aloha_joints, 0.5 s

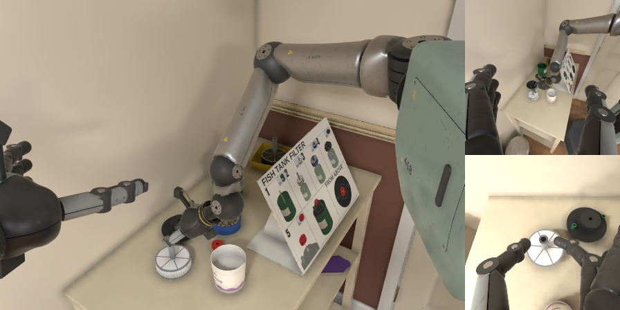R joints 79 46 -124 104 -33 -62 -113, 587 -320 956, 66 -30 -69, -42 -91 -1, 34, tips 0 -27 144, 23 103 129, 0 25 146, -23 97 134. L joints 89 46 -66 82 -61 56 141, 579 87 1435, -15 -95 -29, -98 18 -7, 126, tips 0 76 145, 23 -74 147, 0 -74 147, -23 -74 147. Torso joints 920. Base. Camera 364 466 1713, 6 -84 -54, -100 -5 -3
[1.554, 0.811, -1.146, 1.434, -1.070, 0.976, 2.455, 1.00, 0.000, 0.076, 0.145, 0.023, -0.074, 0.147, 0.000, -0.074, 0.147, -0.023, -0.074, 0.147, 1.380, 0.807, -2.160, 1.811, -0.570, -1.076, -1.976, 0.27, 0.000, -0.027, 0.144, 0.023, 0.103, 0.129, 0.000, 0.025, 0.146, -0.023, 0.097, 0.134, 0.920, 0.000, 0.000, 0.000]

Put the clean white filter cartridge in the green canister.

[1.553, 0.812, -1.145, 1.436, -1.069, 0.976, 2.456, 1.00, 0.000, 0.076, 0.145, 0.023, -0.074, 0.147, 0.000, -0.074, 0.147, -0.023, -0.074, 0.147, 1.350, 0.749, -2.229, 1.700, -0.435, -1.030, -2.026, 0.27, 0.000, -0.027, 0.144, 0.023, 0.103, 0.129, 0.000, 0.025, 0.146, -0.023, 0.102, 0.129, 0.920, 0.000, 0.000, 0.000]
